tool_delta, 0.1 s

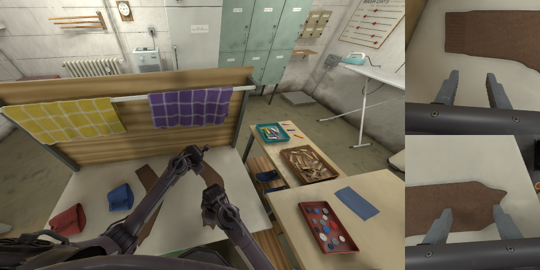R 40 698 187, 0 100 0, -26 0 -97, 60. L -49 642 396, -6 95 31, 63 28 -73, 40. Base. Head 9 45. Camera 1525, 0 70 71, 100 0 0

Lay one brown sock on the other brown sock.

R500500508500500500500 L500500500 B500500500
